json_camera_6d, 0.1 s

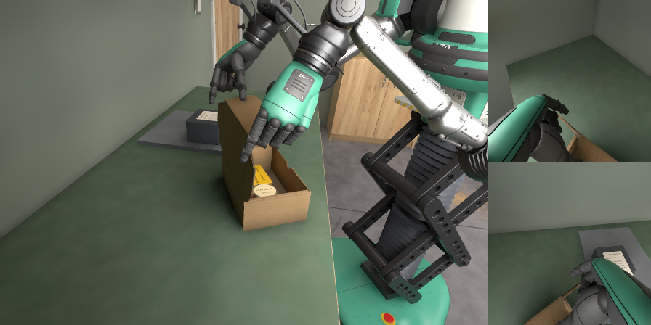R -43 -158 661, -11 99 -3, -76 -6 65, 62, tips 15 -6 125, 15 98 126, 6 44 74, -10 40 66, -21 39 60. L 20 -47 475, -36 51 78, 34 -70 62, 61, tips 15 5 125, 15 -98 126, 7 -43 74, -10 -41 66, -22 -39 59. Base. Camera 425, 2 -86 -51
{"right": {"position": [-0.043, -0.158, 0.661], "rotation": [-0.643, -0.093, -0.760, -0.758, -0.063, 0.649], "gripper": 0.062, "thumb": [0.015, -0.006, 0.125], "index": [0.015, 0.098, 0.126], "middle": [0.006, 0.044, 0.074], "ring": [-0.010, 0.040, 0.066], "little": [-0.021, 0.039, 0.060]}, "left": {"position": [0.020, -0.047, 0.475], "rotation": [-0.868, -0.491, -0.076, 0.343, -0.703, 0.623], "gripper": 0.061, "thumb": [0.015, 0.005, 0.125], "index": [0.015, -0.098, 0.126], "middle": [0.007, -0.043, 0.074], "ring": [-0.010, -0.041, 0.066], "little": [-0.022, -0.039, 0.059]}, "base": [0.000, 0.000, 0.000]}

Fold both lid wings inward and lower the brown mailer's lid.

{"right": {"position": [-0.052, -0.146, 0.664], "rotation": [-0.643, -0.092, -0.760, -0.758, -0.063, 0.649], "gripper": 0.061, "thumb": [0.014, -0.005, 0.125], "index": [0.015, 0.099, 0.126], "middle": [0.006, 0.044, 0.074], "ring": [-0.010, 0.040, 0.065], "little": [-0.021, 0.039, 0.059]}, "left": {"position": [0.011, -0.036, 0.481], "rotation": [-0.868, -0.490, -0.076, 0.343, -0.704, 0.622], "gripper": 0.061, "thumb": [0.015, 0.005, 0.125], "index": [0.015, -0.099, 0.126], "middle": [0.006, -0.043, 0.074], "ring": [-0.010, -0.040, 0.066], "little": [-0.021, -0.039, 0.059]}, "base": [0.000, 0.000, 0.000]}
